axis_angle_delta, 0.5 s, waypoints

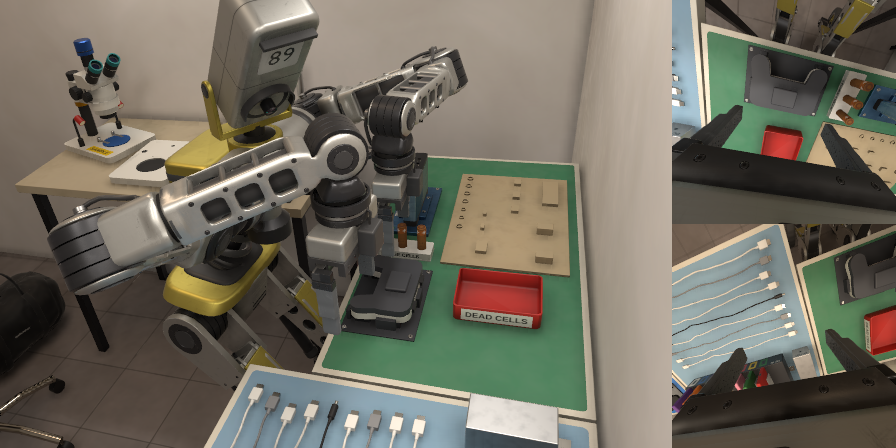R 354 -317 247, 0 0 -100, 0 100 0, 110. L 323 -45 165, 0 0 -100, -10 100 0, 110. Base. Camera 607 -848 738, -37 75 -54, 92 39 -9

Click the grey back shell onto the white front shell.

done
